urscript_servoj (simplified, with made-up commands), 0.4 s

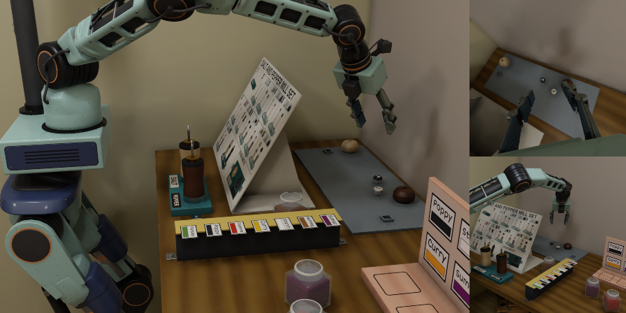R joints 46 58 52 68 -21 48 -46, 731 -114 205, 42 33 -84, 62 -78 0, 67. Torso joints 373. Base. Camera 235 -1287 599, 13 92 -36, 99 -14 -1
servoj([0.7978, 1.0163, 0.9094, 1.1917, -0.3628, 0.8360, -0.8108])
rq_move(131)
set_torso([0.373])
set_base([0.000, 0.000, 0.0000])

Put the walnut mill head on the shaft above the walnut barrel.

servoj([0.6902, 1.1757, 0.7854, 1.0592, -0.3855, 0.6386, -0.6808])
